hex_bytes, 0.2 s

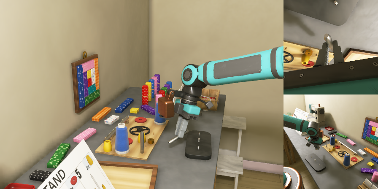R 141 489 1028, -25 96 -14, 38 -3 -92, 13. Base. Camera 572, 0 31 95, 100 0 0

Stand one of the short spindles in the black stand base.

97072B70E7F7C49865FFF800800800
